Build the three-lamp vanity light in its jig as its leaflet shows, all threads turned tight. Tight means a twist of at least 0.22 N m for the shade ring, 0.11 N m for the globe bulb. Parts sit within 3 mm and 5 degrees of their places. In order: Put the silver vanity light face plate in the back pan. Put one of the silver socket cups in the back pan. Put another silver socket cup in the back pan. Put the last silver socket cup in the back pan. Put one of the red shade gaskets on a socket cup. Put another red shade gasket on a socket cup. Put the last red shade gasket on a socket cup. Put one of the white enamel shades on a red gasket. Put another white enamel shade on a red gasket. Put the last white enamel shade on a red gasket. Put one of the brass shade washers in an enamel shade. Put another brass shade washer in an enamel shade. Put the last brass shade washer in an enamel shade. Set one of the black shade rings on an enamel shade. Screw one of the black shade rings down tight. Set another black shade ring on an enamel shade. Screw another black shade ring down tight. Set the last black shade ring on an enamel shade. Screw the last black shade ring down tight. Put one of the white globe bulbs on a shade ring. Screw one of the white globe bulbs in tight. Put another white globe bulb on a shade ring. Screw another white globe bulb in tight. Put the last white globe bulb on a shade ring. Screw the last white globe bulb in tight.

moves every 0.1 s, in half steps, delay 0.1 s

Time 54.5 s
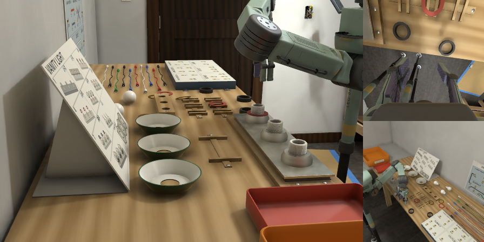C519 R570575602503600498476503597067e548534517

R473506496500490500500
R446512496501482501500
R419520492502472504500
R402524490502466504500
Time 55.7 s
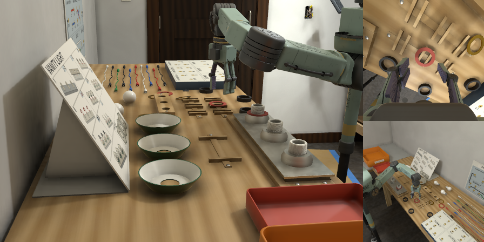C519 R534587598499600500437499578067e550540510

R500510500
hold
R500502500
hold
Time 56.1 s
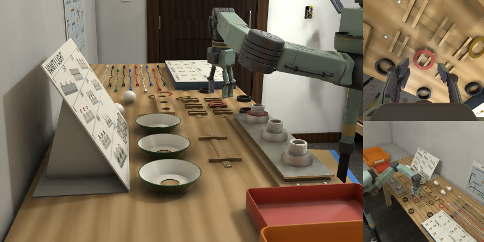C519 R534589598499600500437499578067e549542510

hold
R499518499
R496532499500500497500
R494536497
R496528499
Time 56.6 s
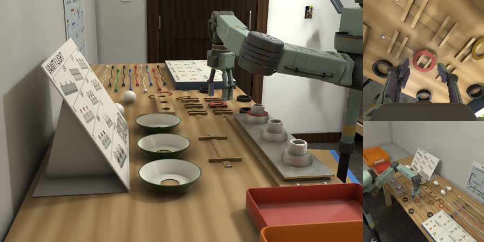C519 R534593598500600500437500578067e549543510

R500520500
R500512500
R500506500
R500504500
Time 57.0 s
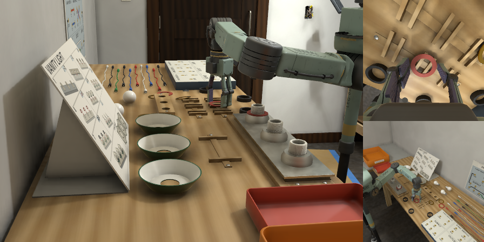C519 R533597598500600500437500578067e549546509

hold
hold
R500500500500500500491
hold
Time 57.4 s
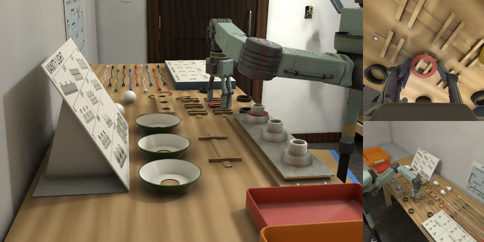C519 R533598598500600500437500578067e549546509

hold
hold
R500500500500500500495
hold
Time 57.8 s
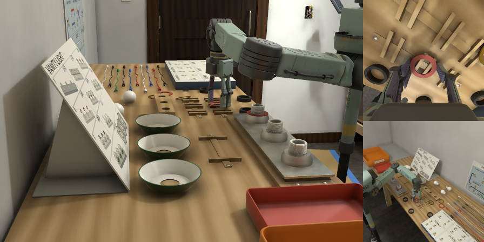C519 R533598598500600500437500578060e549546509

R500498500
R500490500
R500482500
R500486500
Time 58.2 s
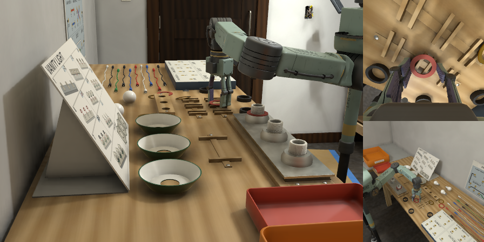C519 R533596598500600500437500578060e549546509

hold
hold
R500470497
R503442489
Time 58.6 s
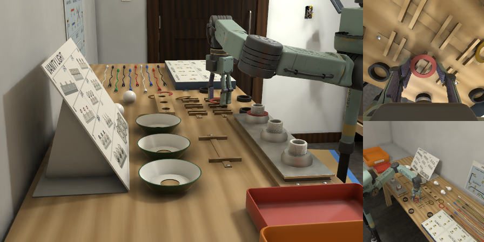C519 R533595598500600500437500578060e549545509

R513438454500498500500
R525450416e558460425
R531458392500498500500e578460406
R534462386499496499500
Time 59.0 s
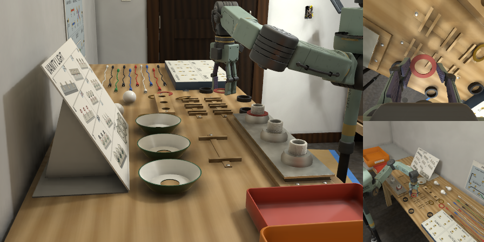C519 R536582586499600501436499577060e555538501

R535466385
R534468386500498497500e604480417
R534472386499496499500e611480424
R534478383499496499500e620484432
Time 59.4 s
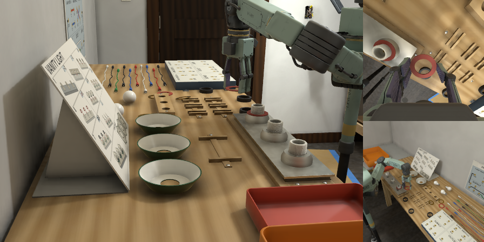C519 R543575561500600501434499576060e575535482

R534486383e624494439
R535492379499498499500e633494447
R537498383499496499500e629500460
R534502383499496499500e635490474
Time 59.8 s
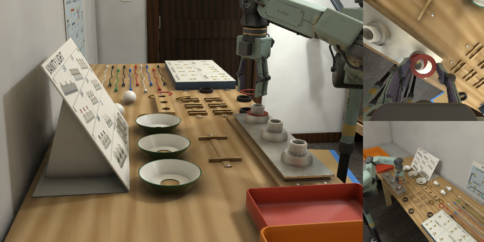C519 R551572536500600501433499574060e601533468

R531506389e621500483
R530506399499498499500e607502492
R525506413e588496501
R521508426499496499500e569502503
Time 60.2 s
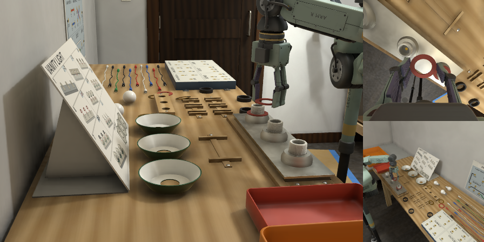C519 R558573514500600501432500573060e627533464

R514514444e544512500
R506522459e533506501
R501522476e523490505
R500516489499500501500e516486507
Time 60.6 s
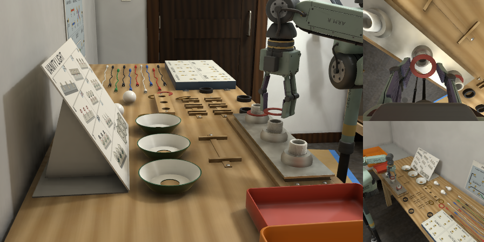C519 R560577502501600501430500572060e639534464

R498510496e507492504
R499506499e501498501
hold
hold
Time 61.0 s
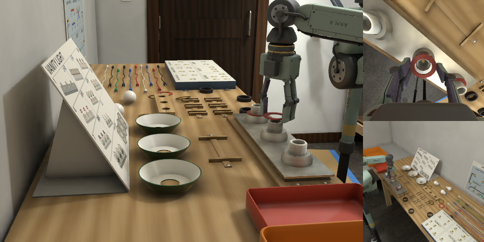C519 R560579502500600500431500572060e641533465

hold
R500510500
R500518500
R501522501
R501520501
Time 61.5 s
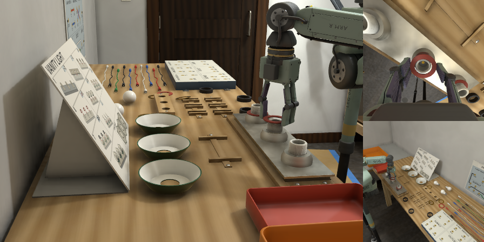C519 R560581502500600500431500572060e641534465

R500524500
R499528499
R500522500
R500514500
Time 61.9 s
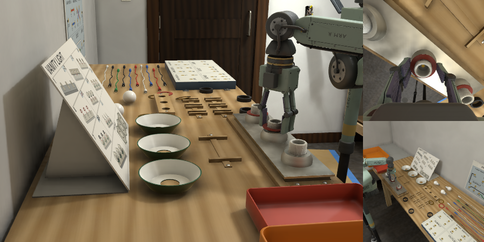C519 R560587502500600500431500572060e641536464

hold
hold
hold
R500500500500500500510
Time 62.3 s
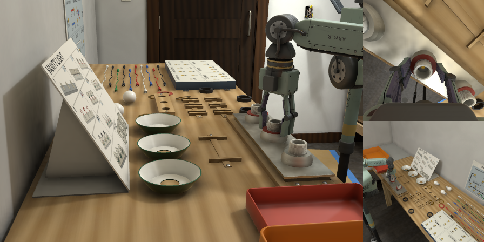C519 R560588502500600500431500572060e641537464

R500500500500500500507
hold
hold
hold
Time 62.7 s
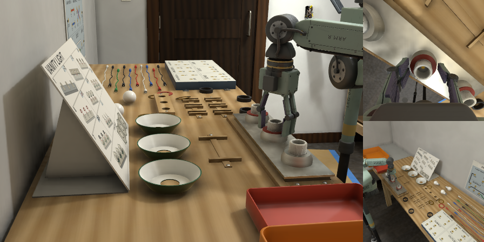C519 R560588502500600500431500572067e641537464

hold
R496470507
R489442520
R473436552500494500500e449446513
R457448583500490500500e423436517
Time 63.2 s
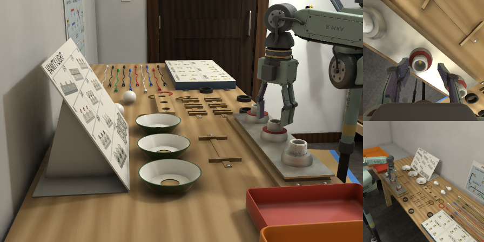C519 R558580505500600500430500572067e639534464

R445464602500488500500e394450518
R442480608500488500500e377478516
R441492612500488500500e363504516
R442500610501488501500e371502529
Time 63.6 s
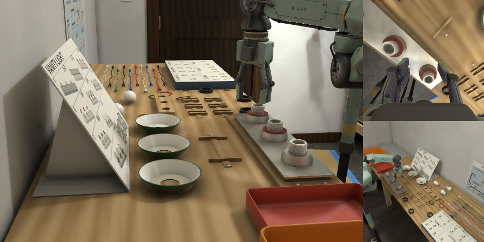C519 R547573527500600499424501565067e618524468

R440504609501488501500e371510537
R440508609501488501500e375508550
R441512612501488501500e380508560
R442514610501488501500e387516566
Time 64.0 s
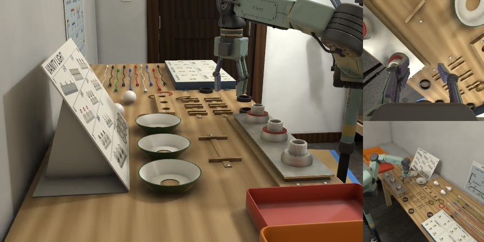C519 R534574550501600500419501558067e589525476

R442514610501488501500e394512576
R440516606501488501500e413498583
R440514609501490501500
R439514610500490503500
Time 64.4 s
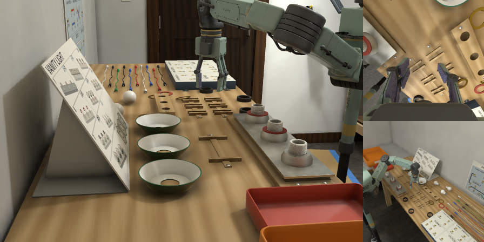C519 R522577574501600500414501550067e567526493

R439514610500488503500
R440514606501488501500
R440516606501488501500
R440516606500488503500
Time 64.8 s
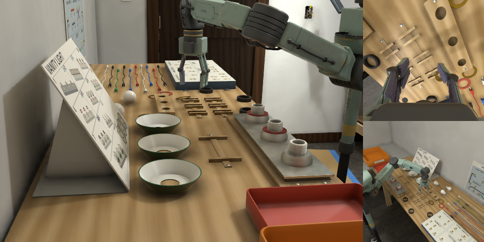C519 R509580598502600500410502543067e552526516

R439516610500488503500
R439514608502488504500
R440514601503490503500
R444512593501490501500
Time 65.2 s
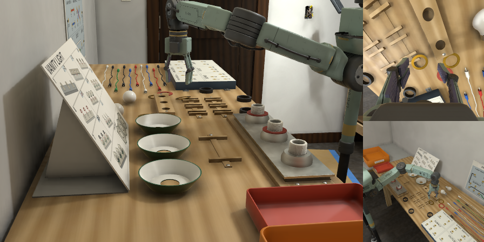C519 R497583621501600500406501535067e543530541

R452514579500490503500
R458512570500492503500
R467520552502494504500
R475528535
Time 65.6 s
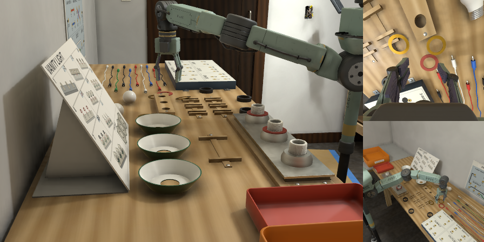C519 R488586639501600500404501529067e543536566

R485528516
R492522506
R496512499
R497506497
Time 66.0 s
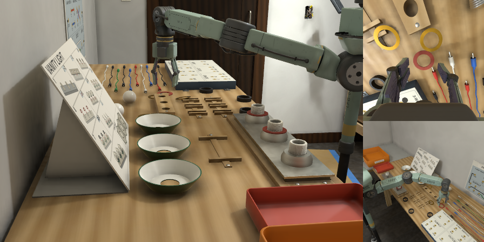C519 R486591642500600500404500528067e543539573

R499504499
hold
R500500500
hold
R500502500
R501518501499498499500
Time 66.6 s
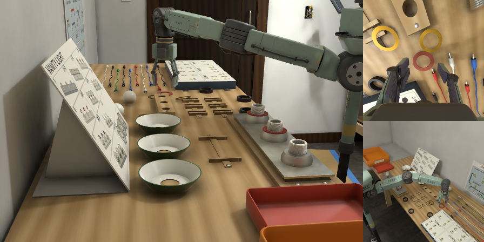C519 R485591642500600500404500528067e543540573

R500534503
R500538503
R501530501
R500520500
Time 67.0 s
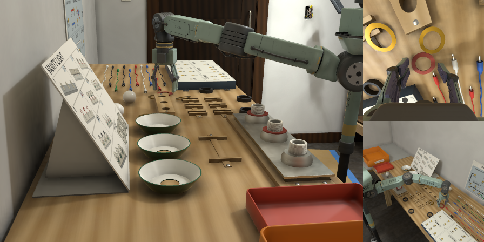C519 R486597642500600499404501527067e543542573

R500512500
R500506500
hold
hold
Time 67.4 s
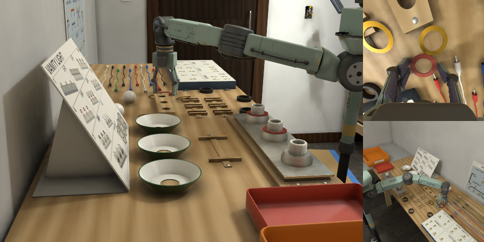C519 R486600642500600500404500527067e542543572

R500506500500500500490
R500506500500500500490
R500506500499500499490
R500506500499500499490
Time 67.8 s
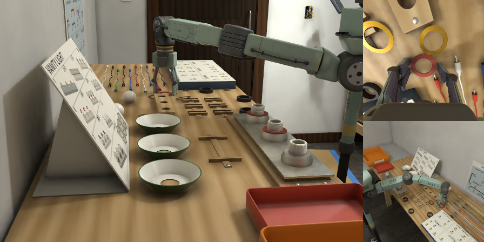C519 R486599642500600500404500527062e542543572

hold
hold
R500500500
R500488500500500500509
R500482500
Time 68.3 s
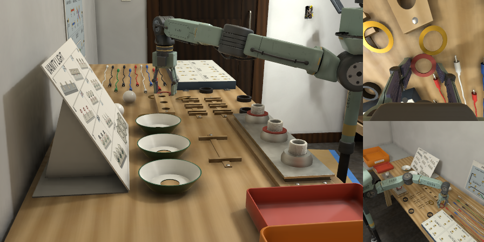C519 R486599642500600500404500527059e542543572

R500484500
hold
hold
hold
